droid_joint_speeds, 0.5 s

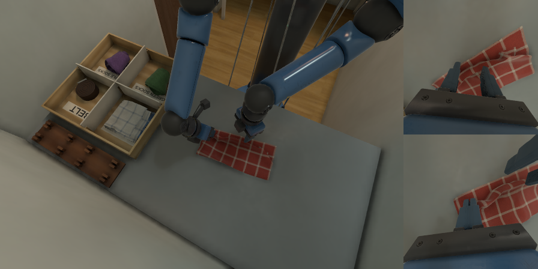R joints -11 26 29 22 -79 0, 411 -68 29, -42 29 -86, 3 95 31, 2. L joints -32 -2 81 0 -77 -1, 363 42 54, 3 -1 -100, 54 84 1, 44. Torso joints 838. Base. Camera 664 74 731, -30 -22 -93, -50 86 -4

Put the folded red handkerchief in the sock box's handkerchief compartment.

[0.00, 0.00, 0.00, 0.00, 0.00, 0.00, 1.00, -0.07, -0.01, -0.03, -0.02, 0.03, 0.73, 0.62, 0.000, 0.000, 0.000, 0.000]
